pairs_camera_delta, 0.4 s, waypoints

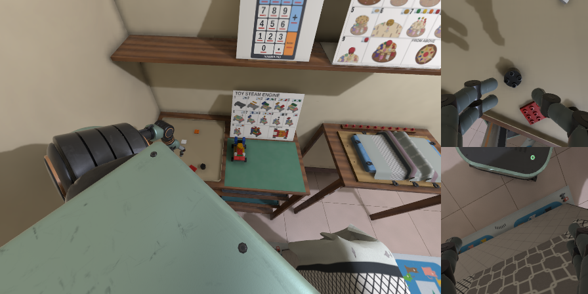R 275 777 678, 0 56 83, 48 -72 49, 126, tips 0 -75 146, 12 74 147, -12 74 147. L -255 53 930, 1 56 83, 93 -30 20, 41, tips 0 30 146, 12 -28 146, -12 -28 146. Base. Head 44 56. Camera 1685, 0 -56 -83

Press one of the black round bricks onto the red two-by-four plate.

R: position x=+0 y=+0 z=+0 thumb thumb_x=+0 thumb_y=+0 thumb_z=+0 index index_x=+0 index_y=+0 index_z=+0 middle middle_x=+0 middle_y=+0 middle_z=+0 | L: position x=+0 y=+3 z=+2 rotation rx=+0.1 ry=-0.2 rz=+0.2 grip=-1 thumb thumb_x=+0 thumb_y=+0 thumb_z=+0 index index_x=+0 index_y=-1 index_z=+0 middle middle_x=+0 middle_y=+0 middle_z=+0 | base forward=+0 left=+0 turn_left=+0.0 | head pan=-0.1 tilt=+0.0
